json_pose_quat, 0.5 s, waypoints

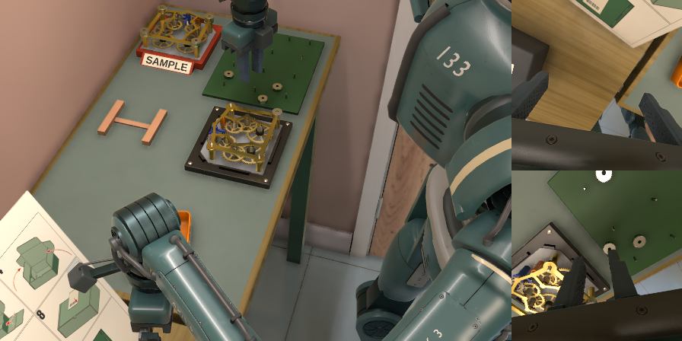R 358 -391 89, -2 1 -100, -63 -78 1, 28. L 456 204 137, 0 0 -100, 0 -100 0, 110. Base. Camera 331 665 940, 1 -68 -73, -100 -3 1
{"right": {"position": [0.358, -0.391, 0.089], "rotation": [0.001, -0.943, 0.333, 0.013], "gripper": 0.028}, "left": {"position": [0.456, 0.204, 0.137], "rotation": [0.000, 1.000, 0.000, 0.000], "gripper": 0.110}, "base": [0.000, 0.000, 0.000]}

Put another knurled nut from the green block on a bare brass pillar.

{"right": {"position": [0.405, -0.464, 0.051], "rotation": [0.007, -1.000, -0.016, 0.008]}, "left": {"position": [0.455, 0.204, 0.138], "rotation": [0.000, 1.000, 0.000, 0.001]}, "base": [0.001, 0.000, 0.000]}
